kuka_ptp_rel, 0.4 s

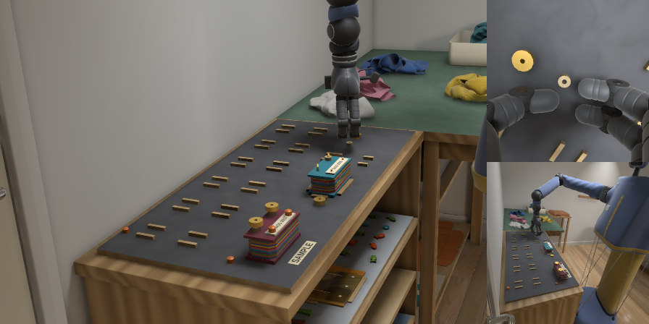R joints 102 51 -121 113 -68 -1 22, 672 -336 44, -1 -1 -100, -61 79 0, 18, tips 0 -21 158, 15 20 160, -15 19 160. Torso joints 703. Base. Camera -188 1099 617, 60 -72 -36, -78 -62 -6

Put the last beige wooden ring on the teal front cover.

PTP_REL {A1 -0.28, A2 0.09, A3 -0.08, A4 -0.30, A5 0.21, A6 -0.16, A7 -0.37}
GRIP(17.7)
